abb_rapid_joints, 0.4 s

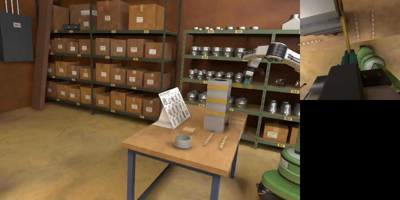R joints 8 106 90 122 -93 -75 -65, 468 -368 356, 6 -20 -98, -91 -42 3, 6. Torso joints 465. Base. Camera 2120 530 604, -60 -77 -22, -79 61 4
MoveAbsJ [7.8,105.5,90.4,121.6,-93.1,-74.7,-65.3], vmax, fine, tool0;
g_MoveTo 6.1;
Set_torso [465.4];
Set_base [0.0,0.0,0.0];

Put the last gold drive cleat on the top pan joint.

MoveAbsJ [8.0,105.4,90.5,120.8,-92.8,-74.6,-64.8], vmax, fine, tool0;
g_MoveTo 0.0;
Set_base [0.0,-0.1,0.0];
